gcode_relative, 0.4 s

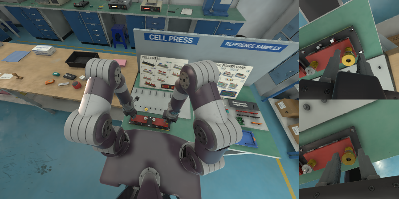R 284 -81 915, 1 0 -100, -18 -98 0, 37. L 284 196 914, 0 1 -100, 58 82 1, 37. Base. Camera 10 12 1633, 52 9 -85, 16 -99 0

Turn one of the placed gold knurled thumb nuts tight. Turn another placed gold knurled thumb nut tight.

T1 G91 G1 X-0.2 Y0.2 Z0.4 A0.0 B-0.1 C13.3 S18.5
T2 G91 G1 X-0.6 Y-0.1 Z0.5 A-0.5 B0.3 C13.4 S18.5
